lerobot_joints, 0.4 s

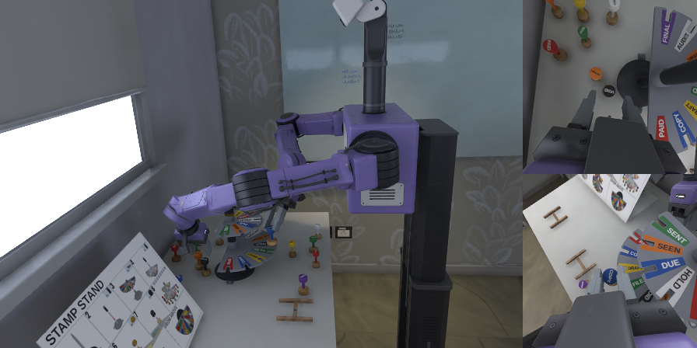R joints 85 33 77 132 -118 -61 67, 357 67 198, 30 57 -77, 88 -47 0, 26. L joints 86 21 66 61 -35 -63 -53, 599 55 105, -4 -47 -88, -100 8 1, 49. Torso joints 833. Base. Camera 185 1148 730, 17 -94 -31, -99 -15 -7
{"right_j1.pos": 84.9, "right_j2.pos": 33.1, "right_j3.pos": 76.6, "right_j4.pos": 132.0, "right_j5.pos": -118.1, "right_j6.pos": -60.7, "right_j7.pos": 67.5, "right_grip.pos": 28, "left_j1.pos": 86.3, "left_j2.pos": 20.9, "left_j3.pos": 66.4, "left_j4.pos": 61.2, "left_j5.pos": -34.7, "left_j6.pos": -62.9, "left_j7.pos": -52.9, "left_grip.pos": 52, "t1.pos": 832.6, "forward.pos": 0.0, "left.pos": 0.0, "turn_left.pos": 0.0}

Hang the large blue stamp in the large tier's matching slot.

{"right_j1.pos": 69.0, "right_j2.pos": -2.5, "right_j3.pos": 78.4, "right_j4.pos": 103.1, "right_j5.pos": -118.5, "right_j6.pos": -109.1, "right_j7.pos": 132.4, "right_grip.pos": 17, "left_j1.pos": 86.4, "left_j2.pos": 23.0, "left_j3.pos": 65.1, "left_j4.pos": 65.1, "left_j5.pos": -37.3, "left_j6.pos": -56.2, "left_j7.pos": -49.8, "left_grip.pos": 52, "t1.pos": 833.1, "forward.pos": 0.0, "left.pos": 0.0, "turn_left.pos": 0.0}
